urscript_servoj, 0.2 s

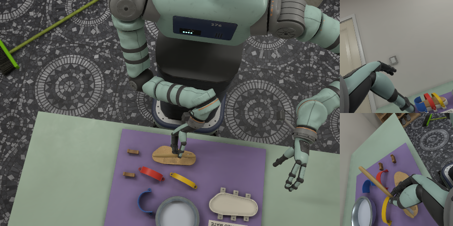R joints 37 -1 -47 108 80 156 -54, 471 -20 88, 97 6 -25, -16 -64 -75, 0, tips 13 32 104, 18 45 105, 3 46 105. L joints 8 77 -8 133 3 -39 116, 506 281 221, 71 -41 -57, -68 -19 -71, 81, tips 13 10 103, 18 -89 104, 3 -89 105. Torso joints 225. Base. Camera 642 -23 1170, -27 -4 -96, -15 99 0
servoj([0.6417, -0.0236, -0.8265, 1.8927, 1.4021, 2.7176, -0.9511]) # right
rq_move(254) # right
set_thumb([0.013, 0.032, 0.104]) # right
set_index([0.018, 0.045, 0.105]) # right
set_middle([0.003, 0.046, 0.105]) # right
servoj([0.1451, 1.3377, -0.1407, 2.3230, 0.0439, -0.6848, 2.0252]) # left
rq_move(0) # left
set_thumb([0.013, 0.010, 0.103]) # left
set_index([0.018, -0.089, 0.104]) # left
set_middle([0.003, -0.089, 0.105]) # left
set_torso([0.225])
set_base([0.000, 0.000, 0.0000])

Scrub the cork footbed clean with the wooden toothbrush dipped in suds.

servoj([0.6026, -0.0309, -0.8718, 1.8290, 1.3099, 2.6309, -1.0642]) # right
rq_move(255) # right
set_thumb([0.016, 0.051, 0.096]) # right
set_index([0.016, 0.034, 0.100]) # right
set_middle([0.004, 0.039, 0.102]) # right
servoj([0.1420, 1.3381, -0.1377, 2.3230, 0.0423, -0.6822, 2.0258]) # left
set_base([0.000, 0.000, 0.0004])
